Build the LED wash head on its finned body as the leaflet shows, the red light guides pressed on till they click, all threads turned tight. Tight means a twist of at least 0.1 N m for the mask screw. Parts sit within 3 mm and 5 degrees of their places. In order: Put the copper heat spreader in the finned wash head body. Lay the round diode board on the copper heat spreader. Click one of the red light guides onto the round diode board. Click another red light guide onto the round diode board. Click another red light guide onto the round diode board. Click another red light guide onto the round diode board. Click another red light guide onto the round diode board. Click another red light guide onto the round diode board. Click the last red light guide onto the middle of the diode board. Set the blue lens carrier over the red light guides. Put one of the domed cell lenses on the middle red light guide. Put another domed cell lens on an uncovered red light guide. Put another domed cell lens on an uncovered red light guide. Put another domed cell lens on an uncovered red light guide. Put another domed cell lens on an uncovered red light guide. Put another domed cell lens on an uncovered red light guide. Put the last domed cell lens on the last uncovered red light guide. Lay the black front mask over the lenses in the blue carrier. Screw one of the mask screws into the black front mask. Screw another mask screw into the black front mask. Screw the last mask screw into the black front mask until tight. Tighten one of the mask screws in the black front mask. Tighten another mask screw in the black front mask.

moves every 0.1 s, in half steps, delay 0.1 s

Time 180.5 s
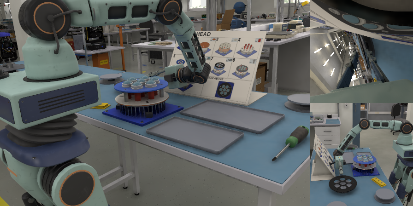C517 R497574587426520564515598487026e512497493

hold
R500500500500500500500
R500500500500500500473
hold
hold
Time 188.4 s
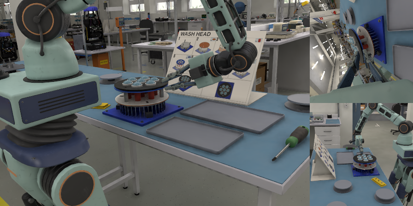C517 R515558498430537561528593476015e517458448

R500452490498496498500e479462504
R499464473497492493509e479464502
R498502443499486484500e487480492
R498540416497478473500
R494548420494470464500
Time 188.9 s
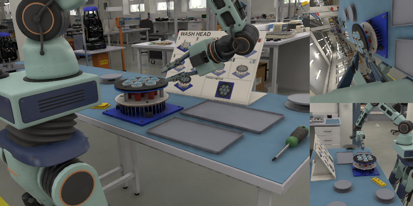C517 R515550491430543556536590476024e512450448

R486532443493462458500
R475488502493462458500
R471450560493466460500
R467434594493474468500
R468432602494478475500
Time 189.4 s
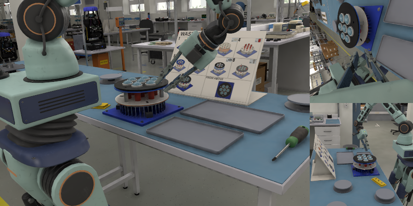C517 R510552486437570532571569489024e499435453

R469432604496482479500
R465432608497484481500
R463438605499484484500
R463444607499484484500
R459450608499486484500
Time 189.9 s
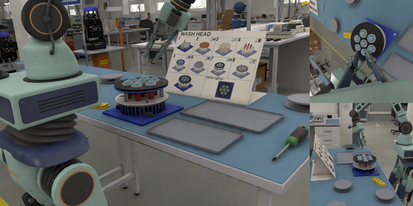C517 R501533515449584518585552501024e478422463

R452454611499484482500
R446466608500484480500
R437480607500482480500
R425510590498480477500
R416540573498478475500
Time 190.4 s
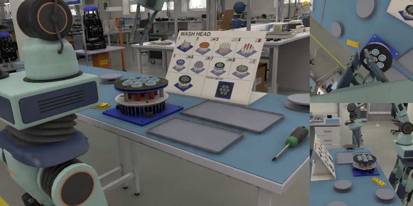C517 R486522545463592509592535514024e468420473

R417568544500480476500
R422590515500482478500
R428604491500484480500
R431610478499486482500
R438610469501488482500
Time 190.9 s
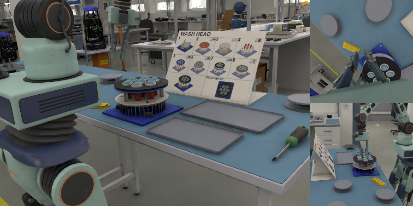C517 R464542555483599502594515531024e459422484

R441612463501488484500
R446608460498488486500
R452600461498490487500
R464572471499492492500
R480540484501496494500
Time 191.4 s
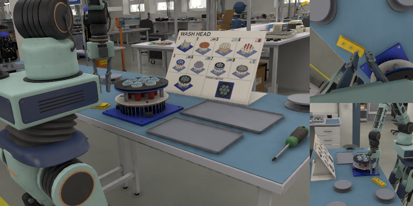C517 R448573545498600500591502541024e450429498

R491518492
hold
hold
hold
hold
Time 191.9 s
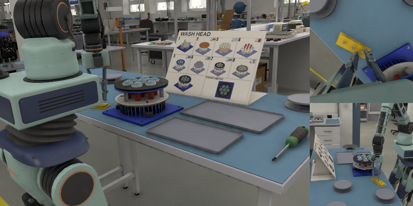C517 R446578543500600500590500543024e447431501

hold
hold
R500512500
R500522500
R500518502
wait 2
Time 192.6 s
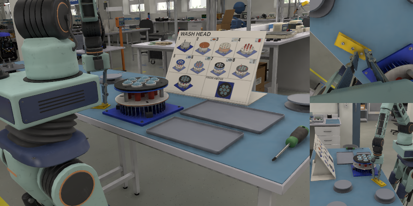C517 R446581543500600500590500543024e447433503

R500498500500500500476
hold
R500500500
hold
hold
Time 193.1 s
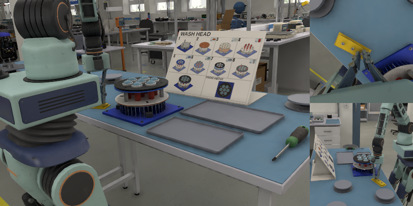C517 R446581543500600500590500543010e447433503

hold
hold
hold
R500496500
R500492500
R500488500
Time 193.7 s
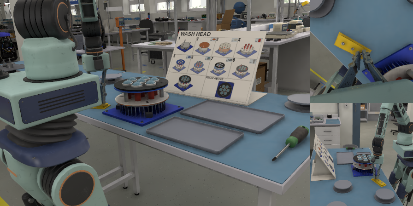C517 R446581543500600500590500543009e447433503

R502486500500498500500
R506480499500490500500
R513468498500480500500
R527442497500462500500
R539414497500442502500
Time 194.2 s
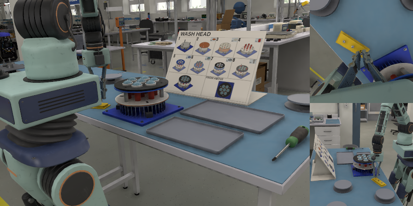C517 R447576543500600500587499550009e448430499

R545402496498434502500e530456424
R547404496498430500500
R545424496498428500500
R546452494500430500500
R549478496500428500500
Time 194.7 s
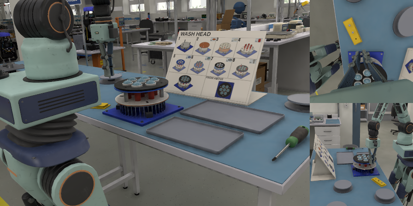C517 R459552541500600500542500591009e456419480

R547494496500428500500
R547500496500428500500
R548500494500428500500
R546500494500430500500
R545500496500428500500
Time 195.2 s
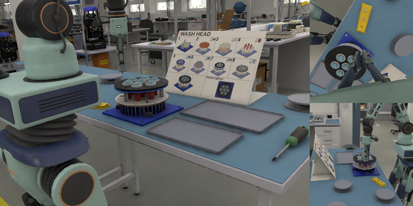C517 R472549540500600500475500597009e464420476

R545500496500430500500
R543504495500436500500
R531516495500452498500
R517526497500474498500
R506520501
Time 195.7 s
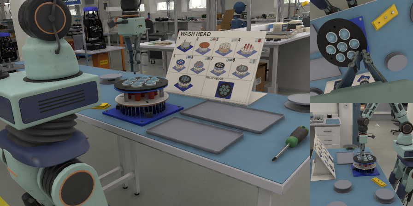C517 R484550539500600500425500566009e473423474

R502508500500498500500
hold
hold
R500498500500500500500
hold
R500500500
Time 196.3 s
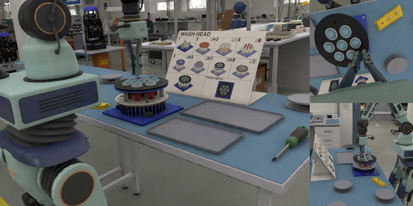C517 R485553539501600500422501562009e475424475

hold
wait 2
R500500500500496500500
R500502500500492500500
R502506500
R500508500
